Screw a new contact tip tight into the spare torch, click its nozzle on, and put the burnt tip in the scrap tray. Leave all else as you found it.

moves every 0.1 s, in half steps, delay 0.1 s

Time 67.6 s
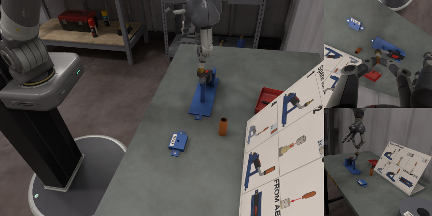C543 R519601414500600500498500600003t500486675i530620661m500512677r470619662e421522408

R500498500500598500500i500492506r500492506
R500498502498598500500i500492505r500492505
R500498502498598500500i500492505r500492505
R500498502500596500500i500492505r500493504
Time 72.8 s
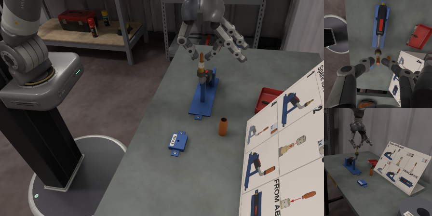C543 R519601415500600500599500487017t500479675i530625657m500520678r470618663e421519417

R500500498500402500500r500505496
R500500500500402500500r500505496
R500500500500402500500r500503497
R500500500500402502500
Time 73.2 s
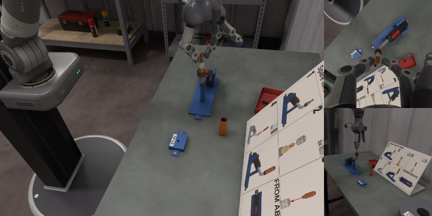C543 R519601415500600500574500567017t500479675i530625657m500520678r470623659e420520411

R500500500500402502500
R500500500500402500500
R500500498500402500500e499508478
R500500500500402500500
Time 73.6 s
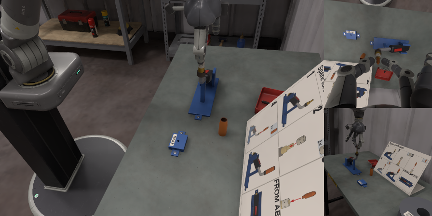C543 R519601414500600500516500599017t500479675i530625657m500520678r470624657e421521409

R502500500500402500500
R500500502500402500500
R500500500500402500500
R500500500500430500500
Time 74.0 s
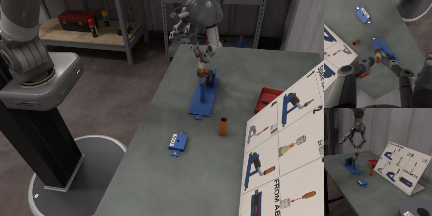C543 R519601415500600500443500582017t500479675i530625657m500520678r470624657e421523405

R500500500500470500500
hold
hold
hold
R500500500500504500500t500504500m500496500
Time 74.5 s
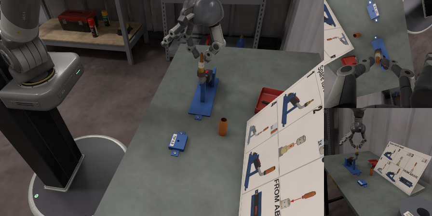C543 R519601414500600500425500567017t500479675i530625657m500520678r470624657e421524403

R500500500500508500500
R500500500500510500500m500496500
R500498500500510500500t500504500m500496500
R500498500500508500500m500496500
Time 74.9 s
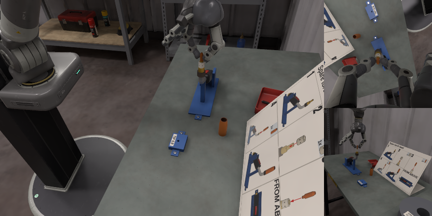C543 R519601414500600500429500570011t500482675i530625657m500516678r470624657e421524404

R500500500500514500500t500504500m500495500e500502496
R500500500500548500500t500505498i500499501m500491496r500499501
R500500500500582500500t500519491i500495504m500471484r500494505
R500500500500596500500t500530482i500493506m500454468r500493506
